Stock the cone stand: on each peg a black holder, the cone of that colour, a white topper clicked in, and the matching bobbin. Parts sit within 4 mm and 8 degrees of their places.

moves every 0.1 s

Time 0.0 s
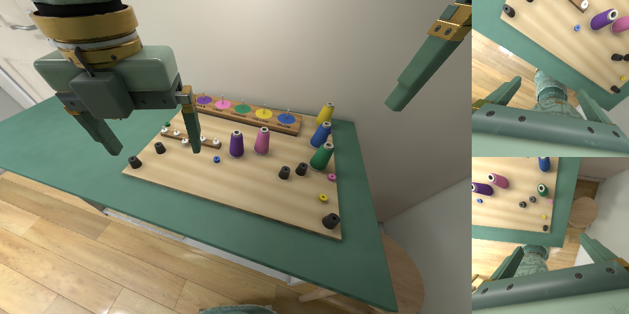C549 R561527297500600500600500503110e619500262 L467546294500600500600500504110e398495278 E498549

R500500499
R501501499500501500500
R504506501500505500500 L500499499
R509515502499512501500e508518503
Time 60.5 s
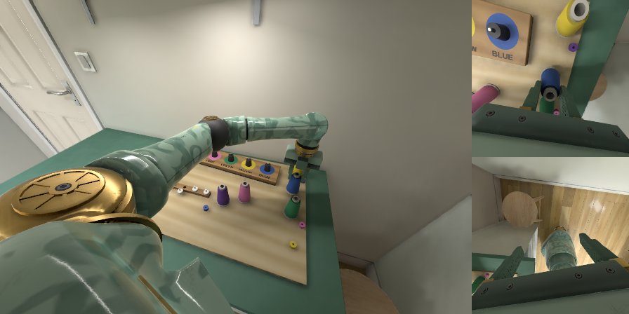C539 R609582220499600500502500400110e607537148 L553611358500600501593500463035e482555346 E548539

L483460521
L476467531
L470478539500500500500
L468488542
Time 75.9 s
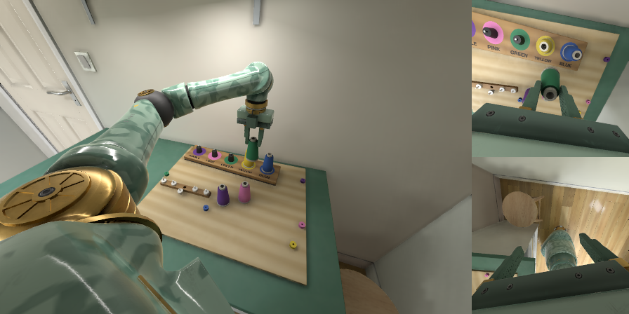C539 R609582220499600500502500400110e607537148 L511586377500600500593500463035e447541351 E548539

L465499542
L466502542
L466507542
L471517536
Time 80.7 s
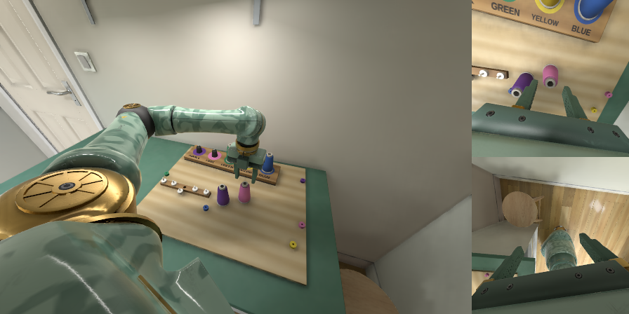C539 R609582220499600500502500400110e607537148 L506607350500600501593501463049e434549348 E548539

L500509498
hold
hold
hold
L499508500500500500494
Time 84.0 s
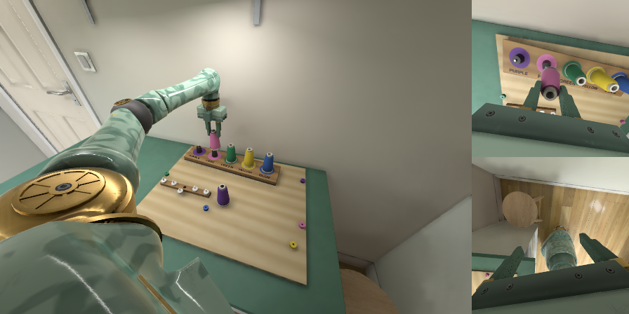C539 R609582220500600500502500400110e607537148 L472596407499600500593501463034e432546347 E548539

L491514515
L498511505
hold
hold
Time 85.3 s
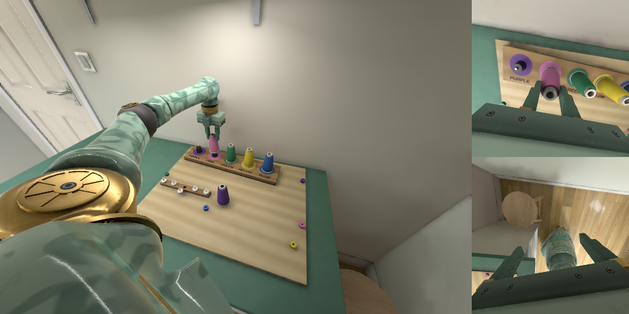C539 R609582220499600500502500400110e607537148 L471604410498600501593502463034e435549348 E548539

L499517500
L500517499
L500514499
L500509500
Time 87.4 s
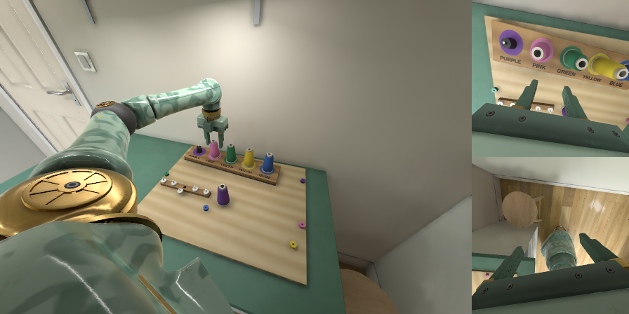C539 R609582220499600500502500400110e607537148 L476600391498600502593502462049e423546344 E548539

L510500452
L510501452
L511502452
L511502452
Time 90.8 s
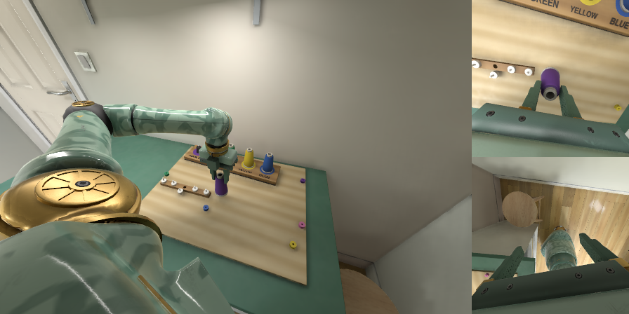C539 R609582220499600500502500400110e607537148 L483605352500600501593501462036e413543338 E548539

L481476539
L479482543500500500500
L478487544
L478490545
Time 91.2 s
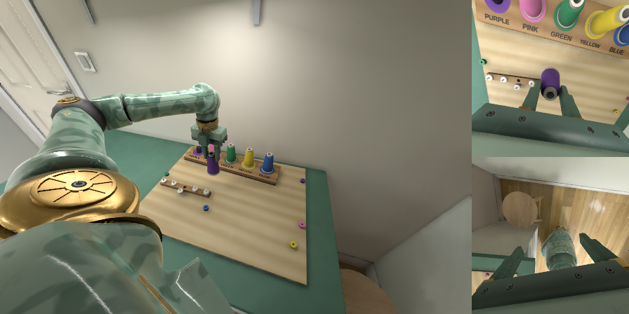C539 R609582220499600500502500400110e607537148 L474596370500600500593500462036e411541337 E548539

L478493545
L478495546
L478497546
L478499546e515503510
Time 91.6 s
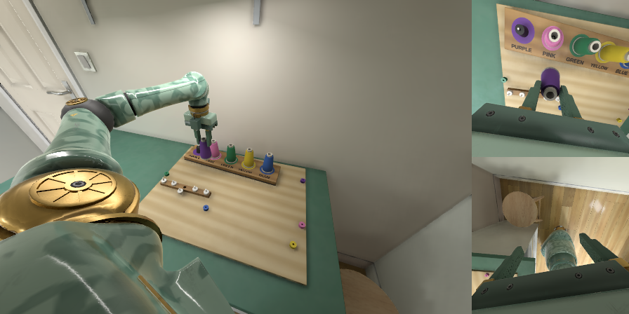C539 R609582220500600500502500400110e607537148 L465594390500600500593501462036e414543339 E548539

L479500546e520502512
L479500547
L479503545501500501500
L480507543
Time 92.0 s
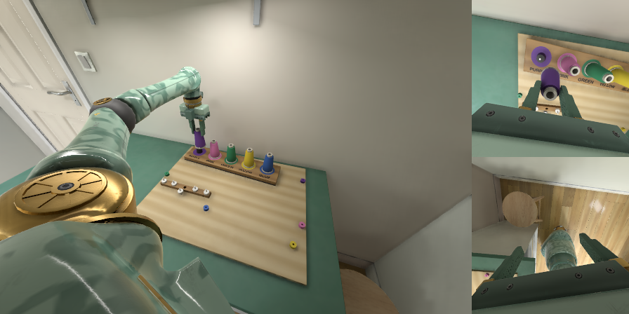C539 R609583220500600500502500400110e607537148 L455595410500600500593500462036e425545345 E548539

L485510531
L493513515
L498511505
hold
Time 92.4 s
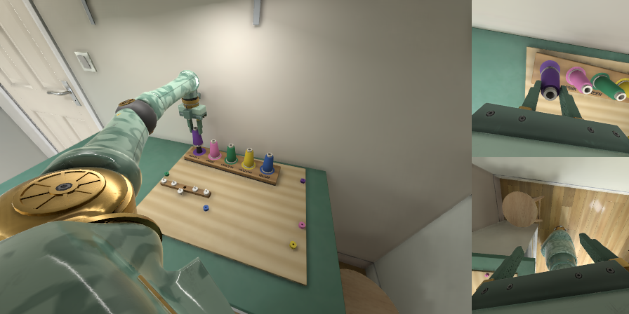C539 R609582220500600500502500400110e607537148 L451599419499600501593501462036e435546348 E548539

hold
hold
L500500499
hold
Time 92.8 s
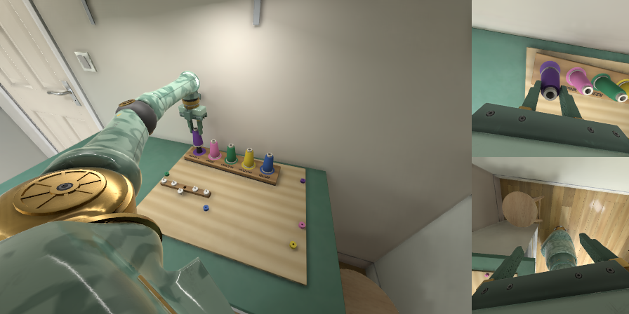C539 R609582220500600500502500400110e607537148 L451600419498600501593502462036e435547348 E548539

hold
hold
L500501499
L499503499501500500500
L499506499
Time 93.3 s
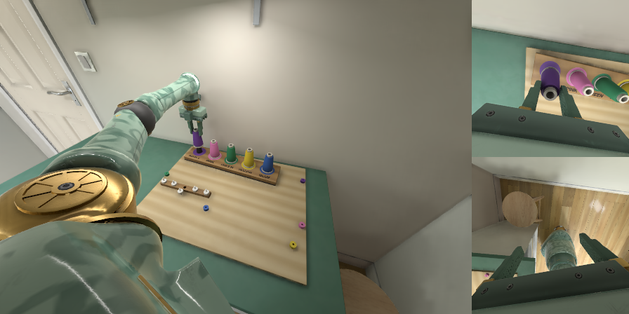C539 R609583220499600500502500400110e607537148 L451601418498600502593502462036e434547348 E548539

L499509499
L500513500
L500517500
L500517500
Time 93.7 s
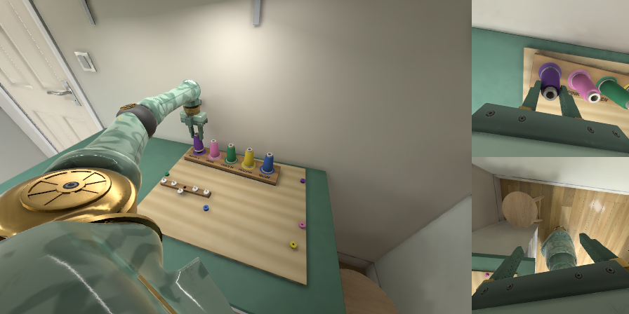C539 R609583220499600500502500400110e607537148 L451607418498600502593502462036e434549348 E548539

L499514499
L500509499
L500504500
L500501500
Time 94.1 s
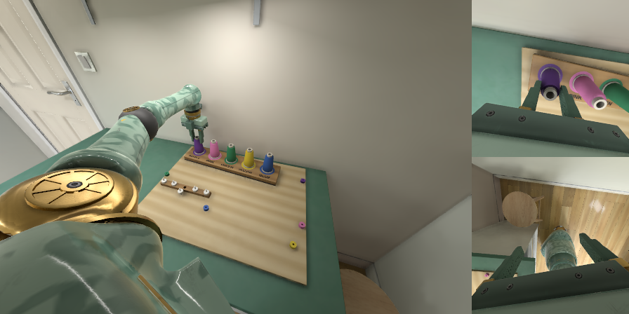C539 R609582220500600500502500400110e607537148 L451611418498600502593502462036e435551348 E548539

hold
hold
L500500500500500500510
hold
hold
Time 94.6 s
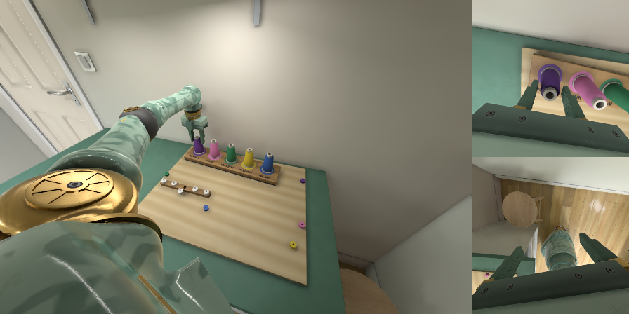C539 R609583220499600500502500400110e607537148 L451611418498600502593502462046e435551348 E548539

hold
L499498499
L499493499
L499486499
L497477495
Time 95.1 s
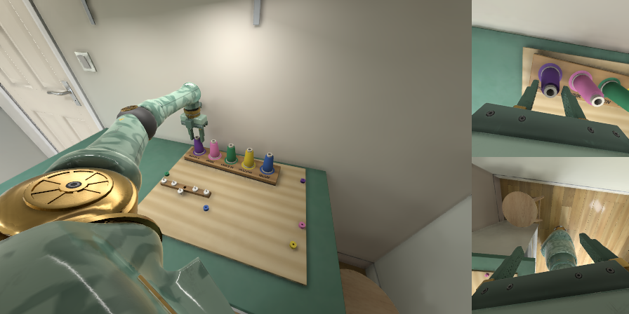C539 R609582220500600500502500400110e607537148 L451608418498600502593502462046e434550347 E548539

L493472489
L486480476
L479493465
L475500459
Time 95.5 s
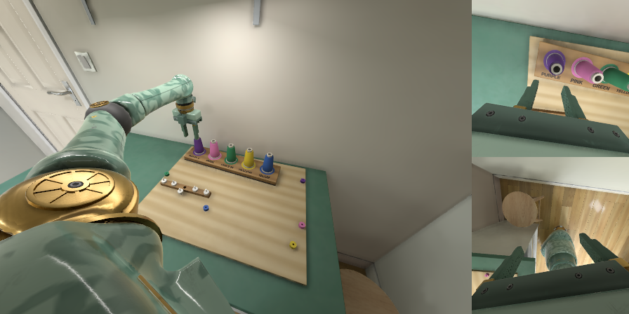C539 R609583220499600500502500400110e607537148 L445601409498600503593503462046e418545341 E548539

L476502458
L477503458
L476505458498500499500e467481469
L476508459e472484470
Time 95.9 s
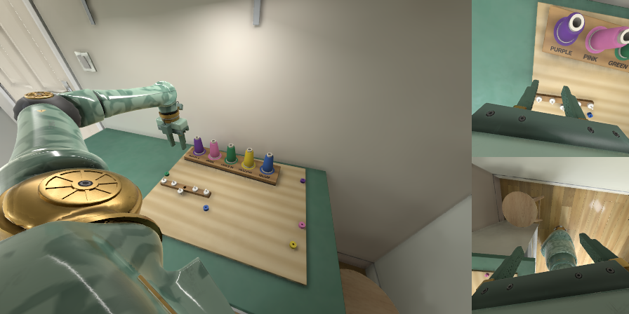C539 R609582220499600500502500400110e607537148 L435602391499600502593502462046e401535328 E548539

L476510460e475485469
L477515461
L479520463
L483528471
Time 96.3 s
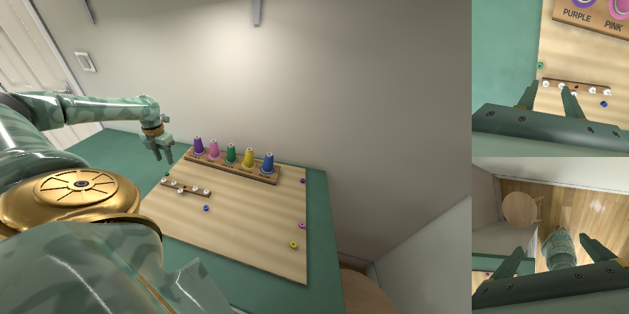C539 R609582220499600500502500400110e607537148 L426608374499600501593501462046e391529315 E548539

L488532480499500500500
L494528489
L498519496e501508504
L499509499
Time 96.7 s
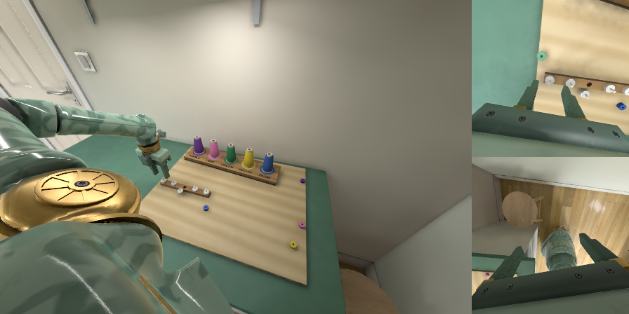C539 R609582220500600500502500400110e607537148 L423619368499600500592501462046e391530314 E548539

hold
hold
hold
L500504500500500501474
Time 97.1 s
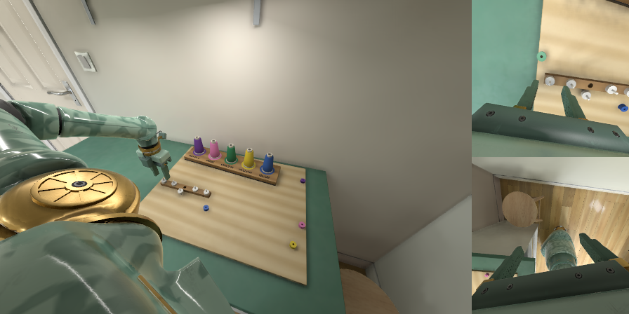C539 R609583220500600500502500400110e607537148 L422621368499600500592501462046e390531314 E548539

L499510501
L499512501
L500511500
hold
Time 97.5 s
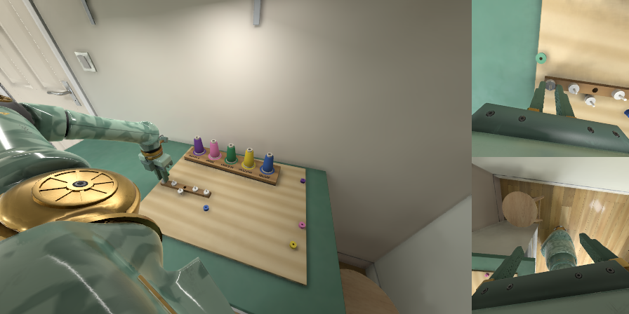C539 R609582220500600500502500400110e607537148 L422626368499600500592501462020e392532316 E548539

hold
L499500500
hold
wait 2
L500499499500500500480
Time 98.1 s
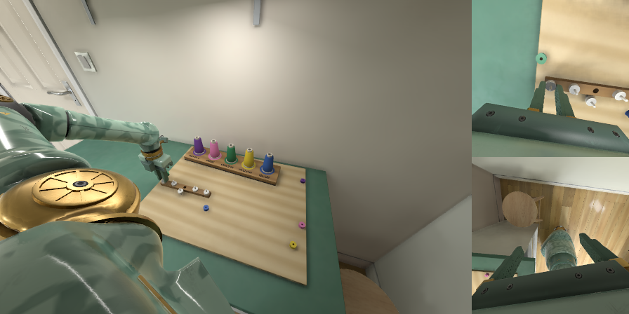C539 R609582220500600500502500400110e607537148 L422626368499600500592501462020e392532317 E548539

hold
hold
hold
L500496500
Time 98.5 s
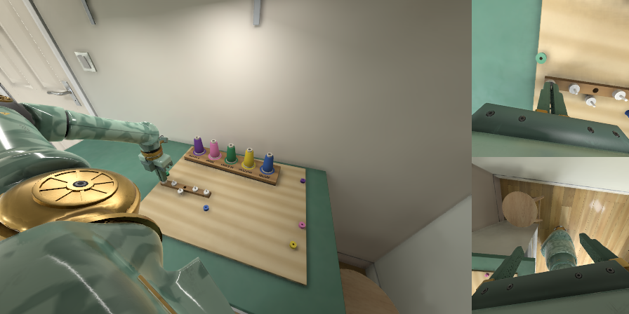C539 R609582220500600500502500400110e607537148 L422626368499600500592501462004e392532317 E548539

L500490500
L500478501
L501465501
L504457506
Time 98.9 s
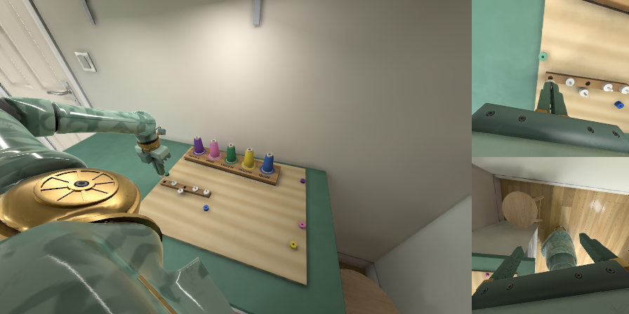C539 R609582220500600500502500400110e607537148 L422617368499600500592501462004e390529314 E548539

L508455513e500496499
L513458522
L518465530500500499500
L522473536
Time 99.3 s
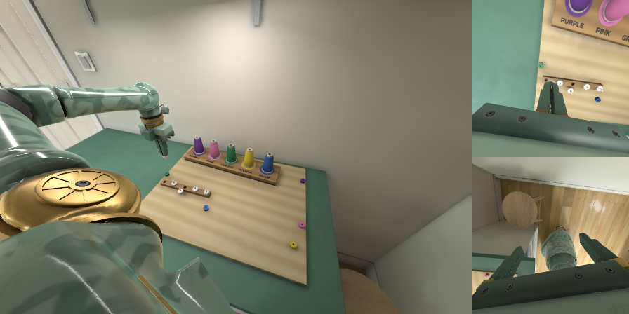C539 R609583220500600500502500400110e607537148 L429598380499600500593501462004e393529317 E548539

L524480540
L525486542
L525491544
L526495545
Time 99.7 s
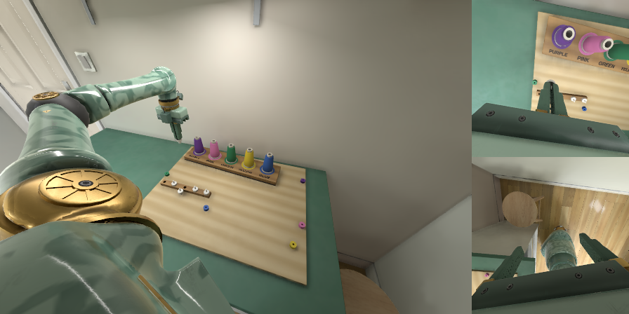C539 R609583220500600500502500400110e607537148 L439592398499600500593501462004e405537332 E548539

L527498545
L526502543
L524506541
L519510530
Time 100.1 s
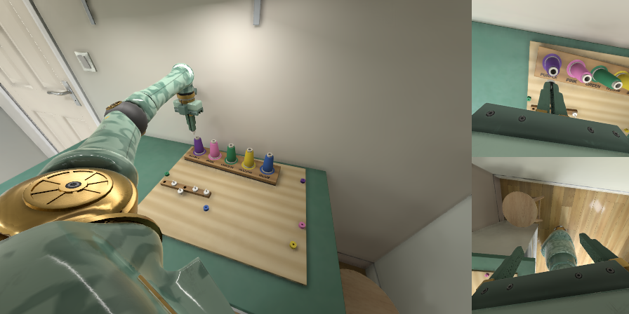C539 R609583220500600500502500400110e607537148 L450593416499600499593500463004e429547346 E548539

L510513514
L502511504
hold
hold
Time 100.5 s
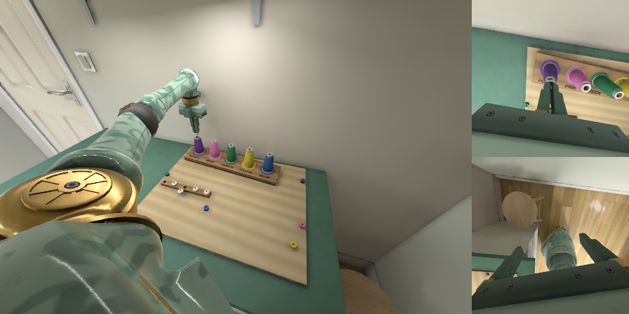C539 R609582220500600500502500400110e607537148 L451597419499600501593502463004e435548348 E548539

hold
L500500500
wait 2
L500499500
hold
L500500500
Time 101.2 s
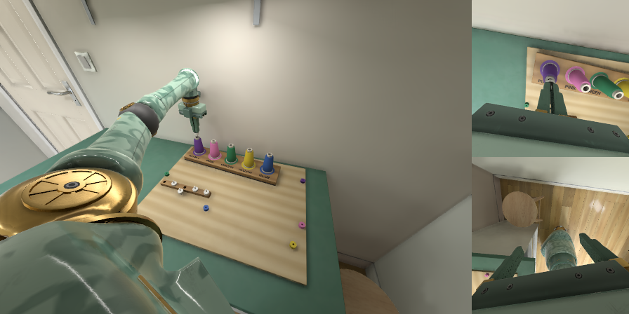C539 R609583220499600500502500400110e607537148 L451597419498600501593502463004e436548348 E548539

L499502499
L499504499
L499506499
L500508500
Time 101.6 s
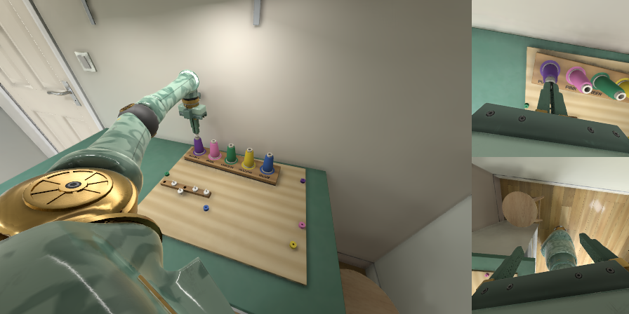C539 R609583220500600500502500400110e607537148 L451599419498600501593502463004e435549348 E548539

L500509500
L500511500
L500515500
L500517500
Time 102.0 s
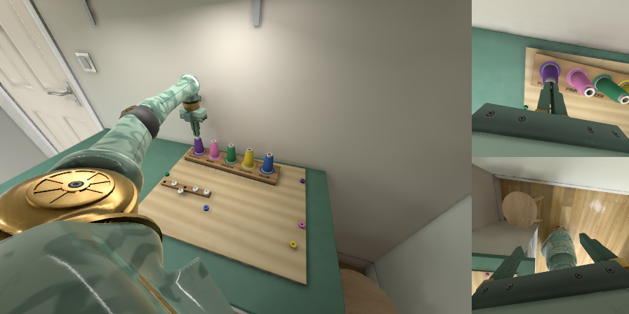C539 R609583221499600500502500400110e607537149 L451602419499600502593502463004e436550349 E548539

L500519500
L500513500
L500499500
L500492500
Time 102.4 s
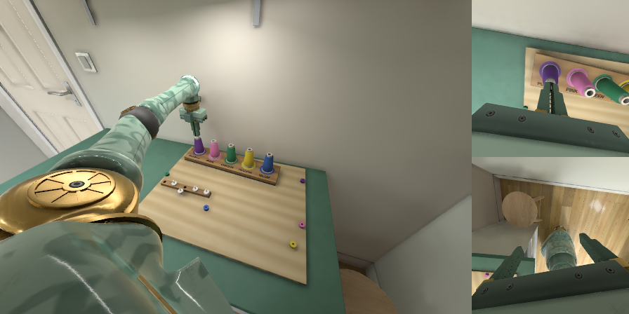C539 R609583220499600500502500400110e607537148 L451602419498600502593502462004e435550348 E548539

L500491499
L500493498
hold
hold
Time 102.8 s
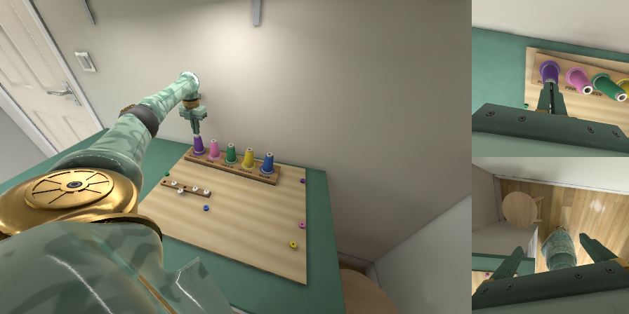C539 R609582220500600500502500400110e607537148 L451599419498600501593502463004e435550348 E548539

hold
hold
L499504499
L498509500
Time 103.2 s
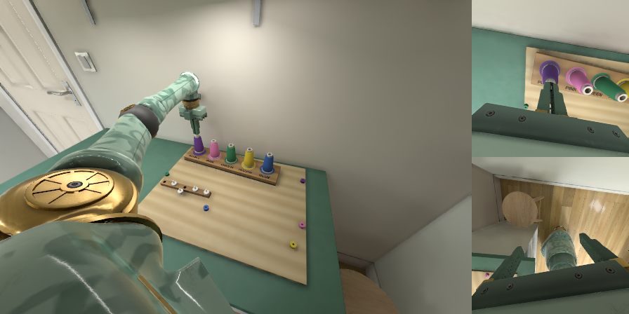C539 R609583220500600500502500400110e607537148 L451600419499600501593502463004e435550348 E548539

L498507500
L500502500
hold
hold
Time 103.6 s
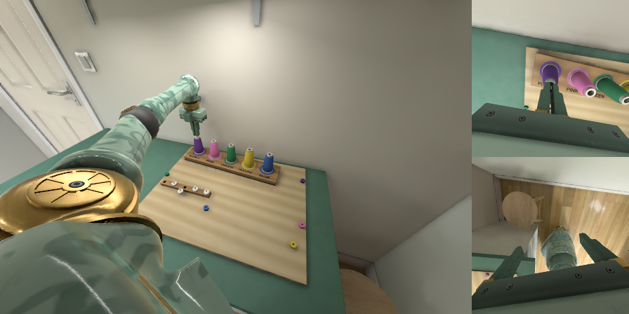C539 R609583220500600500502500400110e607537148 L451602419498600501593502462004e435550348 E548539

L500500500500500500522
hold
hold
hold
L499499499
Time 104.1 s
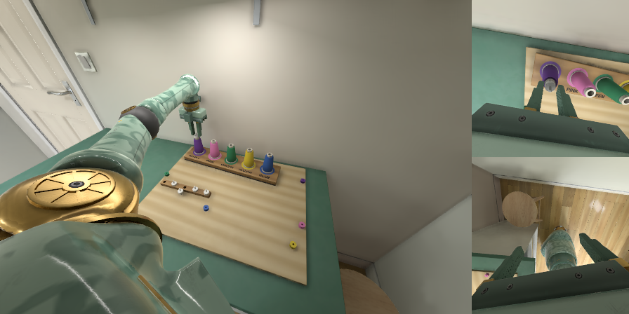C539 R609583220499600500502500400110e607537148 L451602419498600501593502462026e435550348 E548539

L499493499
L498487496
L494486482e468490490
L488489466
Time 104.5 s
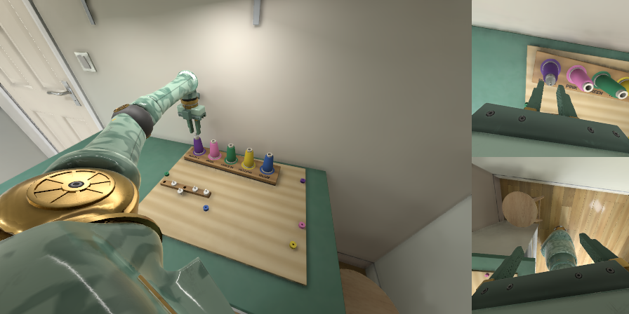C539 R609583220499600500502500400110e607537148 L450598417498600502593502462026e429548346 E548539

L484494454
L483498450
L484502449
L485505448
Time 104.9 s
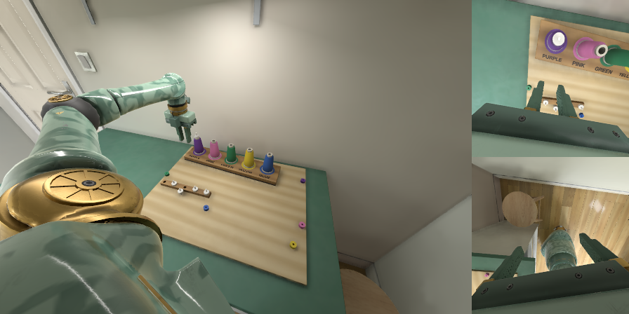C539 R609582220499600500502500400110e607537148 L443597395498600502593503462026e406538333 E548539

L484509449
L484513451
L486521455e480484472
L487529460e485492478
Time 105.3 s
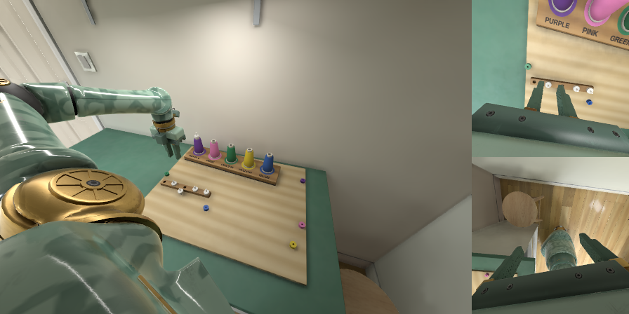C539 R609582220499600500502500400110e607537148 L437603374499600501593502462026e395527320 E548539

L490536471
L494539482
L498531491
L499519497
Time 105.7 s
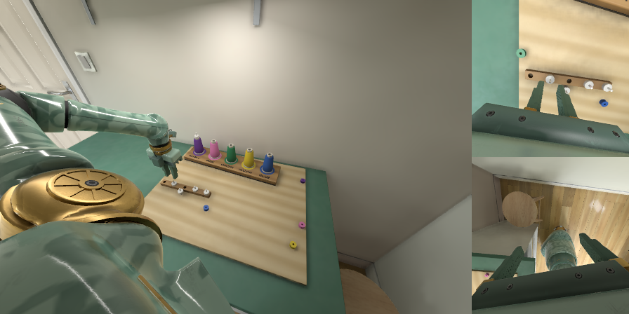C539 R609583220499600500502500400110e607537148 L434618365499600501592501462026e393527318 E548539

L499509499
hold
hold
hold
hold
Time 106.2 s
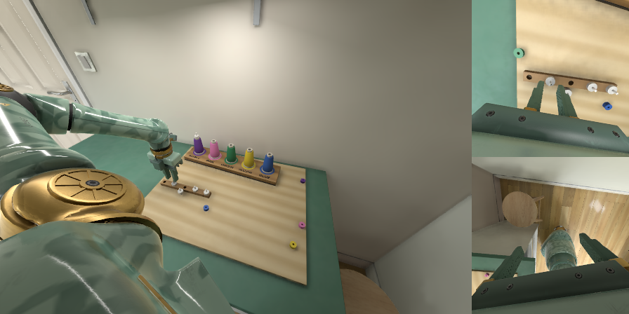C539 R609583220500600500502500400110e607537148 L434621364499600500592501462026e394528319 E548539

L500504500500500500494
L501510500
L501512500
L500511500
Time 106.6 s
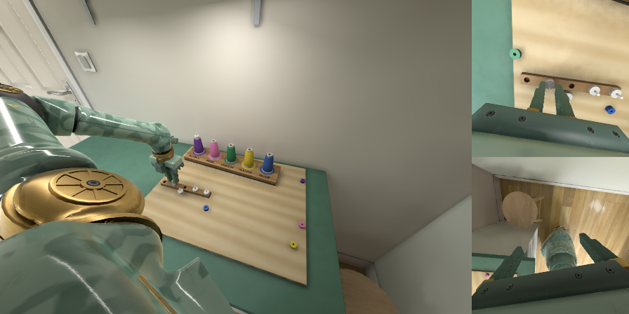C539 R609583220499600500502500400110e607537148 L434625364500600500592501462020e395529320 E548539

L499506500500500501500
hold
hold
L500500500500500500480
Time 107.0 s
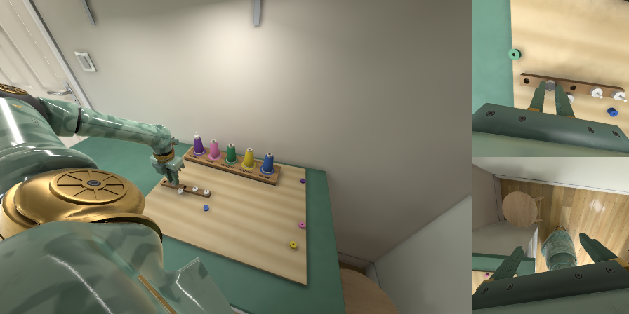C539 R609583220500600500502500400110e607537148 L434626365499600500592501462020e395530321 E548539

hold
hold
hold
L500498499
L500493499
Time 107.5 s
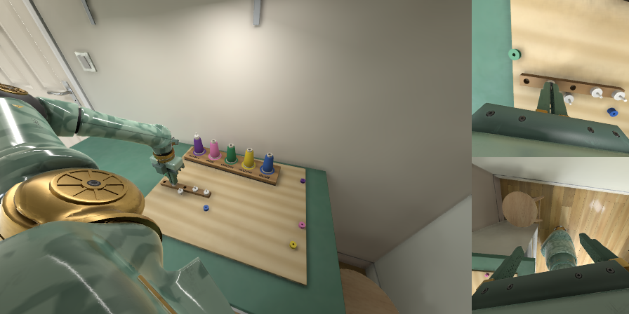C539 R609583220500600500502500400110e607537148 L434626365499600500592501462004e395530321 E548539

L500485500
L500471501e494494490
L502459503e493492488
L508454509
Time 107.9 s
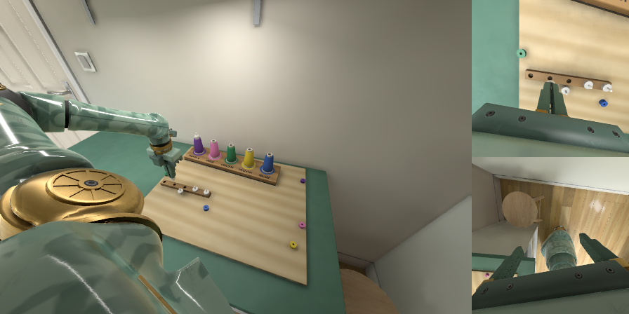C539 R609582220500600500502500400110e607537148 L435614365499600501592502462004e393527317 E548539

L514455516
L520461524
L525469530500500499500
L529477535
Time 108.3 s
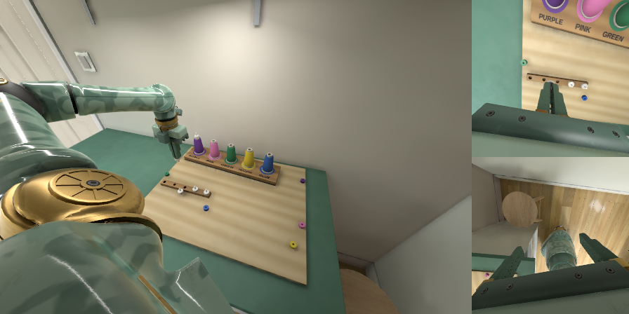C539 R609583220500600500502500400110e607537148 L441599373498600500593502462004e397528322 E548539

L531483538
L533489539
L534493540
L534497540
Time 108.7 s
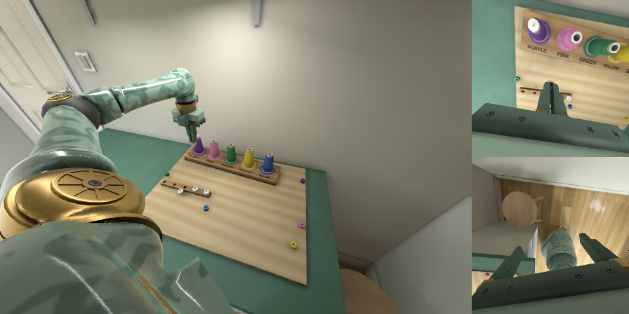C539 R609583220500600500502500400110e607537148 L456592392499600500593501462004e411541337 E548539

L534500540
L532504538
L529508533
L518512520
